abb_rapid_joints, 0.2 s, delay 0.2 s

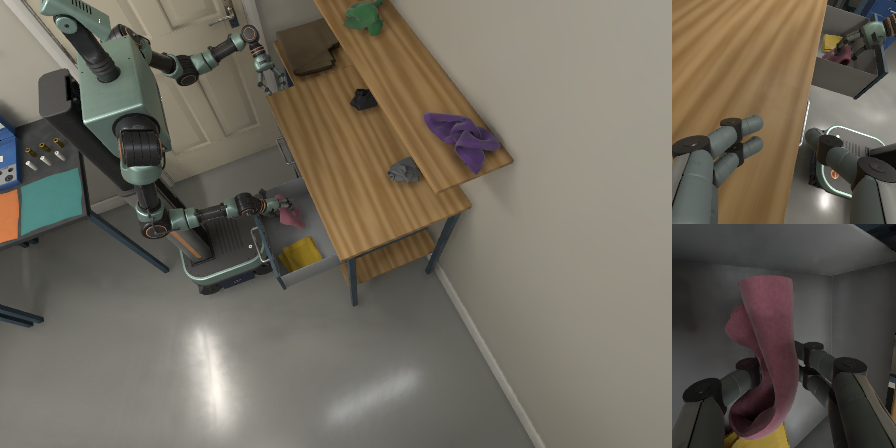R joints -26 7 104 14 -39 -5, 406 -247 715, 62 10 -78, 78 0 63, 11, tips 0 -20 146, 12 8 147, -12 8 148. L joints 19 24 84 70 -95 23, 533 225 914, 10 -72 -68, -96 -25 12, 39, tips 0 29 146, 12 -28 146, -12 -28 146. Torso joints 743. Base. Camera 406 -1082 2148, 10 43 -90, 93 -35 -6
T_ROB_R: MoveAbsJ [-26.1,7.0,103.8,14.1,-39.0,-4.6], vmax, fine, tool0;
T_ROB_R: g_MoveTo 10.5;
T_ROB_R: Set_thumb [0.0,-19.8,146.0];
T_ROB_R: Set_index [11.5,8.1,146.5];
T_ROB_R: Set_middle [-11.5,7.5,147.5];
T_ROB_L: MoveAbsJ [19.3,24.0,84.1,70.2,-95.4,23.1], vmax, fine, tool0;
T_ROB_L: g_MoveTo 39.5;
T_ROB_L: Set_thumb [0.0,29.0,145.5];
T_ROB_L: Set_index [11.5,-27.6,146.2];
T_ROB_L: Set_middle [-11.5,-27.7,146.3];
Set_torso [743.2];
Set_base [0.0,0.0,0.0];

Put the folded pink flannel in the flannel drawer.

T_ROB_R: MoveAbsJ [-25.1,7.3,103.4,14.1,-44.1,-3.7], vmax, fine, tool0;
T_ROB_R: g_MoveTo 0.0;
T_ROB_R: Set_thumb [0.0,-8.1,141.7];
T_ROB_R: Set_index [11.5,0.2,143.4];
T_ROB_R: Set_middle [-11.5,-1.6,143.9];
T_ROB_L: g_MoveTo 39.9;
T_ROB_L: Set_thumb [0.0,28.9,145.4];
T_ROB_L: Set_index [11.5,-27.9,146.0];
T_ROB_L: Set_middle [-11.5,-28.0,146.4];
Set_base [0.2,0.0,0.0];
